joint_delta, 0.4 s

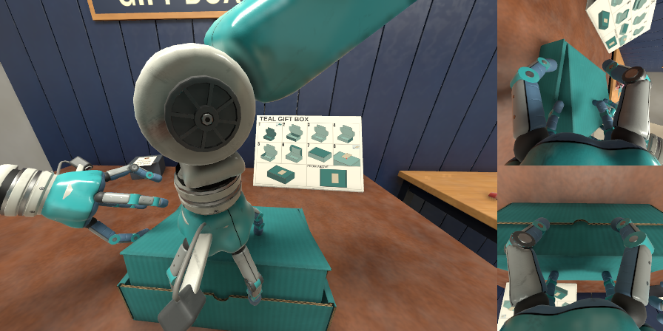R joints 104 12 -103 104 81 -63 75, 342 34 120, 23 -2 -97, 74 65 16, 114, tips 0 -62 123, 62 0 123, 0 65 123, -64 0 123. L joints 27 69 -51 125 46 -22 -133, 431 187 147, 54 -67 -51, 66 -4 75, 86, tips 0 49 123, 50 0 123, 0 -50 123, -49 0 123. Torso joints 500. Base. Head 0 22. Camera 169 0 331, 93 0 -37, 0 -100 0

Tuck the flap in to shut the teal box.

R481511510481539507451498i500500500m500497500r502500500 L500500500500500500500499i500500500m500500500r500500500
